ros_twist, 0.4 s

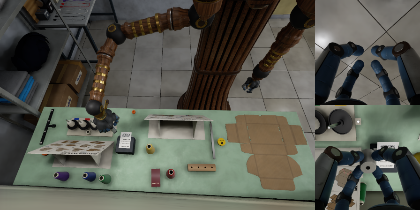R 492 -758 958, -1 1 -100, 70 72 0, 29, tips 0 -24 177, 25 0 177, 0 25 178, -24 0 178. L -177 441 426, 0 0 -100, 0 -100 0, 30, tips 0 24 178, 25 0 179, 0 -25 179, -25 0 179. Base. Camera 850 -383 1975, -46 -7 -89, -6 100 -5

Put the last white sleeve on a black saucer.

right_twist: {linear: {x: -0.094, y: -0.189, z: 0.012}, angular: {x: 0.00, y: 0.00, z: 0.00}}
right_gripper: {position: 0.014}
right_thumb: {thumb_x: 0.000, thumb_y: 0.000, thumb_z: 0.000}
right_index: {index_x: 0.000, index_y: 0.000, index_z: 0.000}
right_middle: {middle_x: 0.000, middle_y: 0.000, middle_z: 0.000}
right_ring: {ring_x: 0.000, ring_y: 0.000, ring_z: 0.000}
left_twist: {linear: {x: 0.000, y: 0.000, z: 0.000}, angular: {x: 0.00, y: 0.00, z: 0.00}}
left_gripper: {position: 0.030}
left_thumb: {thumb_x: 0.000, thumb_y: 0.000, thumb_z: 0.000}
left_index: {index_x: 0.000, index_y: 0.000, index_z: 0.000}
left_middle: {middle_x: 0.000, middle_y: 0.000, middle_z: 0.000}
left_ring: {ring_x: 0.000, ring_y: 0.000, ring_z: 0.000}
cmd_vel: {linear: {x: 0.000, y: 0.000}, angular: {z: 0.000}}
